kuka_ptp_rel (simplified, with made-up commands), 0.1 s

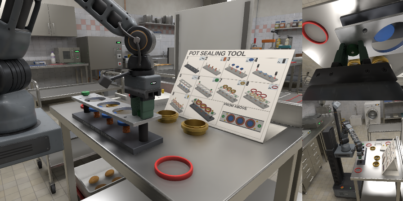R joints 48 20 110 0 49 131, 342 -314 104, 0 0 -100, -1 100 0, 29. Torso joints 519. Base. Camera 24 -754 273, 60 76 -24, 78 -62 -1

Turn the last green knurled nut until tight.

PTP_REL {A1 0.04, A2 -0.09, A3 0.15, A4 0.15, A5 -0.19, A6 11.05}
GRIP(24.6)
